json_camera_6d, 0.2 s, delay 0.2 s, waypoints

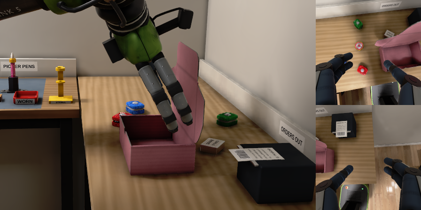R 18 6 716, 41 84 35, 21 28 -93, 71, tips 0 -45 146, 12 44 147, -12 44 147. L -34 -144 1222, 42 88 23, -6 28 -96, 72, tips 0 45 146, 12 -44 147, -12 -44 147. Base. Camera 410, 4 -96 -27
{"right": {"position": [0.018, 0.006, 0.716], "rotation": [0.888, -0.454, 0.064, 0.213, 0.284, -0.935], "gripper": 0.071, "thumb": [0.000, -0.045, 0.146], "index": [0.012, 0.044, 0.147], "middle": [-0.012, 0.044, 0.147]}, "left": {"position": [-0.034, -0.144, 1.222], "rotation": [0.904, -0.392, -0.170, -0.060, 0.277, -0.959], "gripper": 0.072, "thumb": [0.000, 0.045, 0.146], "index": [0.012, -0.044, 0.147], "middle": [-0.012, -0.044, 0.147]}, "base": [0.000, 0.000, 0.000]}

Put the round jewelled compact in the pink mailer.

{"right": {"position": [0.027, 0.008, 0.722], "rotation": [0.891, -0.449, 0.068, 0.213, 0.282, -0.936], "gripper": 0.072, "thumb": [0.000, -0.045, 0.146], "index": [0.012, 0.044, 0.147], "middle": [-0.012, 0.044, 0.147]}, "left": {"position": [-0.025, -0.141, 1.228], "rotation": [0.907, -0.387, -0.167, -0.060, 0.273, -0.960], "gripper": 0.072, "thumb": [0.000, 0.045, 0.146], "index": [0.012, -0.045, 0.147], "middle": [-0.012, -0.045, 0.147]}, "base": [0.078, 0.025, 0.084]}
